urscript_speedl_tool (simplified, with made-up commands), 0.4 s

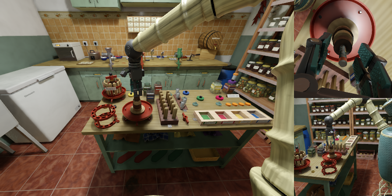R -66 293 526, -1 100 0, -39 0 92, 52. Base. Head -9 33. Camera 488, 0 54 84, 100 0 0

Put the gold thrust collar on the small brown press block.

speedl(in_tool([0.091, 0.077, -0.109, -0.01, 0.00, -0.17]), a=5)
rq_move(136)
set_base([0.000, 0.000, 0.000])
set_head([0.00, 0.00])
